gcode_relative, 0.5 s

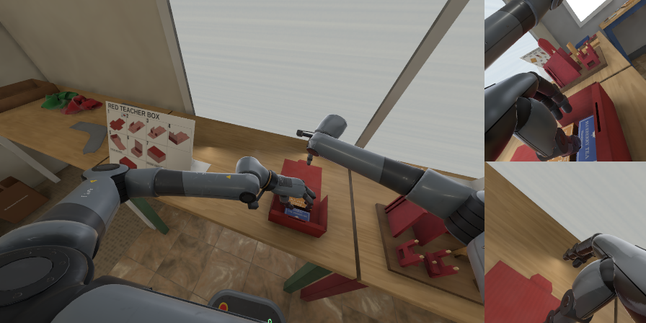R 703 -175 72, -5 0 -100, 98 -17 -5, 94, tips 17 -9 123, 29 102 125, 6 103 125, -13 40 67. L 435 -116 72, 4 -42 -91, -8 90 -42, 35, tips 17 -21 124, 26 -72 125, 6 -73 125, -13 -40 67. Base. Head 11 46. Camera 129 16 565, 68 14 -72, 20 -98 0

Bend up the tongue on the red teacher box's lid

T1 G91 G1 X0.0 Y0.0 Z0.0 A0.0 B0.0 C0.0 S72.5
T1 M100 (thumb) 0.1 -4.8 -1.3
T1 M100 (index) 0.2 4.0 -1.3
T1 M100 (middle) 0.0 -57.3 -38.1
T2 G91 G1 X0.0 Y0.0 Z0.0 A0.0 B0.0 C0.0 S35.4
